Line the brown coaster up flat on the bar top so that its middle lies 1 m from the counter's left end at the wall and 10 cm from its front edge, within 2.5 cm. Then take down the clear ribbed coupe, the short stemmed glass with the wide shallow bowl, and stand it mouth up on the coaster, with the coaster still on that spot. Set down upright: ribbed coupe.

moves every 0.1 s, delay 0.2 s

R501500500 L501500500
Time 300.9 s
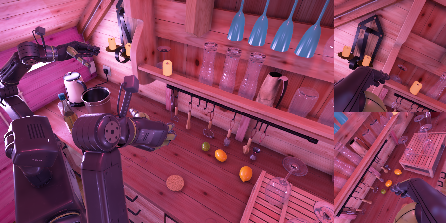C541 R488594350491547588590542487096t515488623i521606624m504606625r487607622l472604602e472624268 L421597447589545499493511401096t515512623i521394624m504394625r487393622l472396602e319628433

hold
Ri501500500r500489501l500498501
Ri502500500m501500500r500458494l502476507 L500499500
Ri502500500m502500500r502437467l506446496
Rm502500500r503450448l507439468
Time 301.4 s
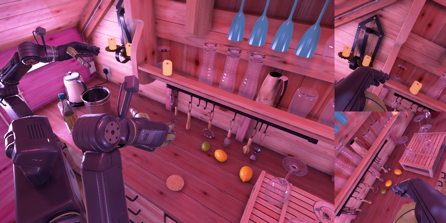C541 R488594350491547588590542487096t515488623i521606624m504606625r487604622l472604603e472625268 L421597447589545499493511401096t515512623i521394624m504394625r487393622l472396602e319628433

Rl505462455
Rl501489465
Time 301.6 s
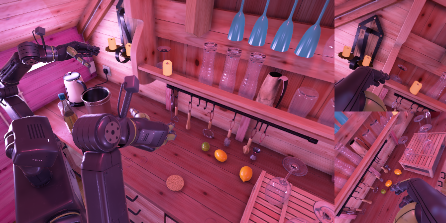C541 R488594350491547588590542487096t515488623i523605624m505606625r488562613l474576609e472625268 L421597447589545499493511401096t515512623i521394624m504394625r487393622l472396602e319628433

Rl500500486
Rr500501495l501500495
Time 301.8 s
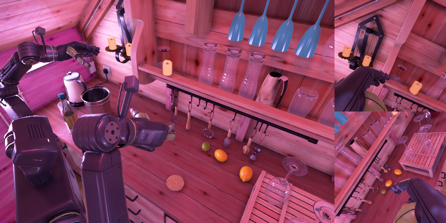C541 R488594350491547588590542487096t515488623i523606624m506606625r490540575l479538577e472625268 L421597447589545499493511401096t515512623i521394624m504394625r487393622l472396602e319628433

Rl501501497
Rr500500498l501500498 Li501500500r500511501l500502501
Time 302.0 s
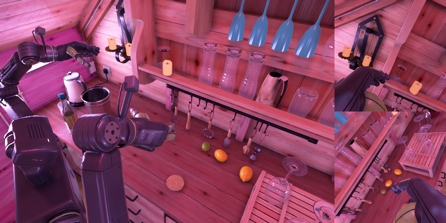C541 R488594350491547588590542487096t515488623i523606624m506606625r490539571l478538563e472625268 L421597447589545499493511401096t515512623i521394624m504394625r487393622l472396602e319628433

Rr500500499l500501499 Li502500500m501500500r500542494l502524507
Li502500500m502500500r502563467l506554496
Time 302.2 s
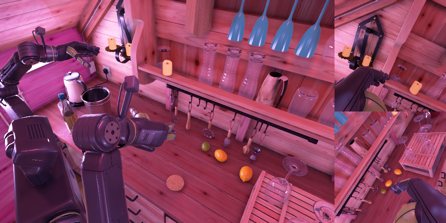C541 R488594350491547588590542487096t515488623i523606624m506606625r490540567l479538561e472625268 L421597447589545499493511401096t515512623i521394624m504394625r487393622l472396602e319628433

Lr503550448l507561468
Ll505538455
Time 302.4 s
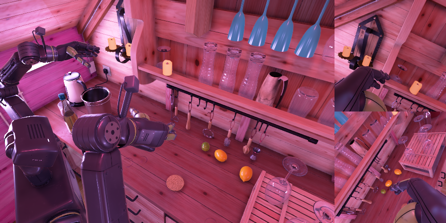C541 R488594350491547588590542487096t515488623i523606624m506606625r490540567l479538560e472625268 L421597447589545498493511401096t515512623i522395624m504394625r487410622l472403606e319628433

Ll501511465
Ll500500486
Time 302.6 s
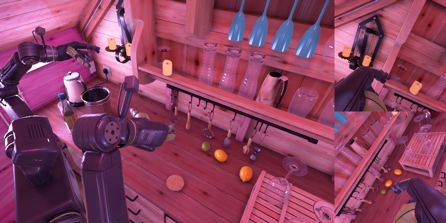C541 R488594350491547588590542487096t515488623i523606624m506606625r490540566l479539560e472625268 L421597447589545498493511401096t515512623i523395624m506394625r489457590l477451597e319628433

Rt500501500i500499500m500499500 Lt500499500i500501500m500501500r500499495l500499494
R501502501500499500500t500512501i500492501m500488500 L502500501t500488501i500515501m500512500
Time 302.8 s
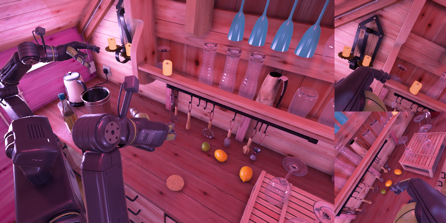C541 R488594350491547588590542487096t515488623i523606624m506606625r490540566l479539560e472625268 L421597447589545499493511401096t515512623i523394624m506394625r490460571l479462566e319628433

R503508502500498499500 L503500501501500501500
R507518504499496497500t500507501i501493501m500495500 L506501502503499502500t500486501i501513500m500512500r500500499
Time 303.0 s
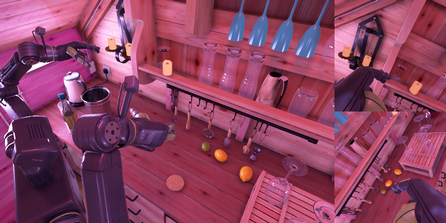C541 R488594350491547588590542487096t515488623i523605624m506606625r490540566l479539560e472625268 L421597447589545499493511401096t515512623i523395624m506394625r490460569l478462562e319628433

R510529505498493496500i501498500m500499500 L509501503505498503500t500488500i501511500m500512500
R513540507498491495500t500507501i500495501m500496500r500500498l500500499 L513502504508498505500t500487500i500512500m500512500
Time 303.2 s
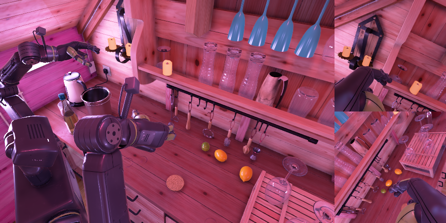C541 R488596351490547588591541488085t515497624i523599625m506597625r490540566l479539560e473626268 L421597448589546499492512401082t515503624i523407626m506403625r490459566l478461560e319627433

R516547508498490493500t500499500i499500500m501500500r500500499 L516502506510498506500t500488500i500505500m500512500
R517551509498489492500t500507500i500497500m500497500r500500499 L518503507511497507500t500496500i500505500m501505500
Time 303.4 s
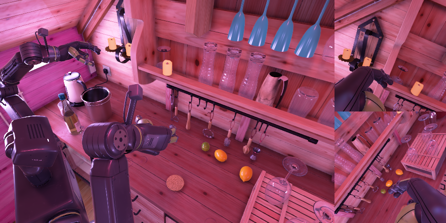C541 R490602352487549586592538492083t515498625i524596626m506597625r490540566l479539560e476630265 L423597448588548502494515401069t515496625i524413625m506410625r490460566l478461560e320626432

R516551509497488493500t500498500i500502500m500499500r500500501e509531483 L519504508512496507500t500497500m501505500e513488497
R515551509497488493500t500506500i500498500m500496500r500500499e506529485 L520505508512497507500t500501500i500501500m500501500e516490503
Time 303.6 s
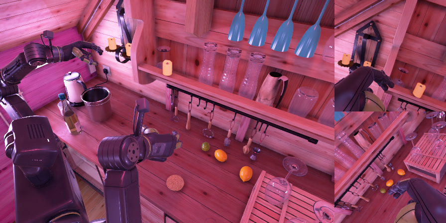C541 R492610353484550585594534497078t515501625i524594626m506594625r490540565l479539559e479637262 L425598449586551505494521402057t515490624i524419625m506416625r490460566l478461560e322624431

R515551510497488493500t500496500i500500499m500501500r500500501l500500501e505528487 L520505509512497508500t500491499i499504500m500506499r500500498l500499498e518491506
R515551511497488493500t500497499 L520505509513496508500t500499500i500501500m500501500r500501500l500499500e520492506
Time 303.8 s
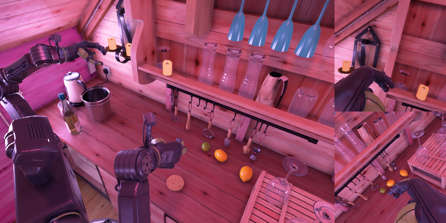C541 R497624355479554582596527507076t515503625i524594626m506593625r490540565l479539559e482644258 L430599452582555514495531405050t515486624i524421625m507420625r490460566l478461560e324621430

R515550510498489492500i500501500 L520505508513496507500t500491499i500505499m500505499r500500499l501500499e520493506
R515551510498489492500 L520505508513497507500t500502500i500499500m500499500r500500501l501500501e520494507
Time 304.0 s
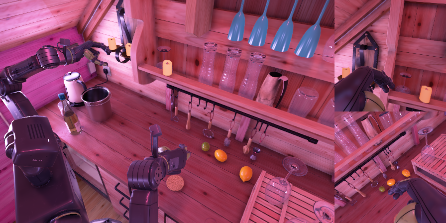C541 R499633357475556579596523513074t515504625i523594626m506592625r490540565l479539559e483651255 L433600453579558519495537407049t515486624i524422625m506421625r490460566l478461560e329619431

R515550510497489493500 L519504508513497508500e521494507
R515550510497489493500 L519505508512497508500e522495507
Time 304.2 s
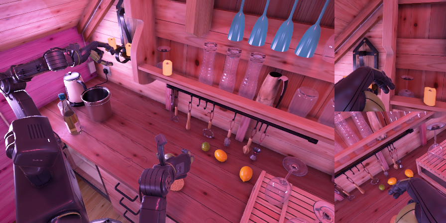C541 R503648360471560575596517524079t515500624i524594625m506594625r490540566l479539560e483656253 L439602456574560529495548413042t515481624i524424625m506424625r490460566l479461559e333617433

R514551510497488492500 L519505509512496507500e522496507
R514551510498488492500 L520505509513496507500e522496507
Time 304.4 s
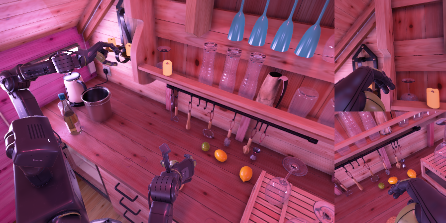C541 R507659362468563571594512532080t515500624i524594626m506594625r490540566l479539560e484661252 L443603458569562537494557418043t515482624i523424625m506424625r490460566l479461559e338616434

R514550510498489493500 L520505508513497507500e523497507
R514550509497489493500 L519506508513497507500e523499507
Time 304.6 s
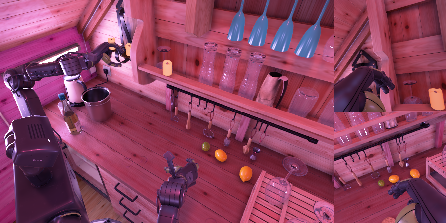C541 R510671364465567566591508540080t515500624i523594626m506594625r490540566l479539560e485664252 L447604460565562545493564423045t515483624i523423625m506423625r490460566l479461560e343615436

R514551510497489492500 L518506509513497508500e523500507
R514550510498489492500 L519505509512497508500e524500507
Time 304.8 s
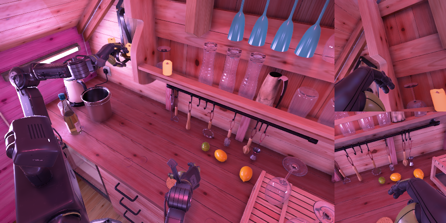C541 R513682366463569562588504548080t515499624i523594626m506594625r490540566l479539560e486668253 L452605462560560553491571430045t515483624i523423625m507423625r490460566l479461560e348614437

R513549510498489492500 L519505508512497507500e524501507
R512548508498491494500 L517505508512496507500e523503507
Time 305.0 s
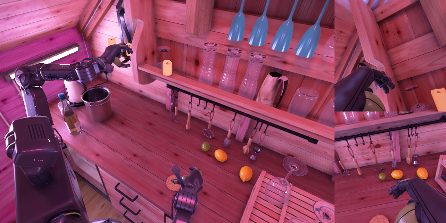C541 R517694368462573557583500556080t515499624i523594626m506594625r490540566l479539560e488671255 L456607464555558560488577437045t515483624i523423625m507423625r490460566l479461560e353614438

R510545507498493495500 L516505507511497506500e522504508
R508538506499496496500 L513504506510498505500e518504507
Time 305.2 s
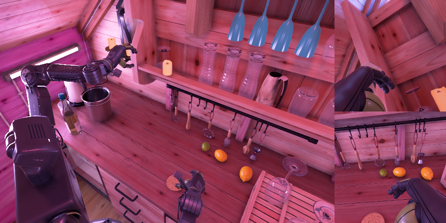C541 R520705370461576552578496563080t515499624i523594626m506594625r490540566l479539560e490674258 L460608466550555566484581444045t515483624i523423625m506423625r490460566l479461560e358614440

R505531504500498498500 L509503505508498504500e514504505
R502522502 L505501503505498503500e511504504
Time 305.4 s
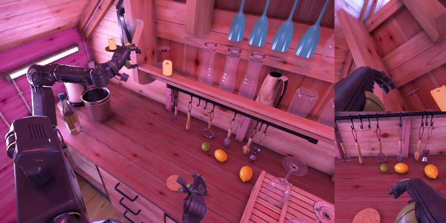C541 R522716371461578549574495567080t515499624i523594626m506594625r490540566l479539560e492677261 L464609468546552572481585451045t515483624i523423625m507423625r490460566l479461560e363615442

R501513501 L503500502503499502500e508504505
R500505501 L501500501
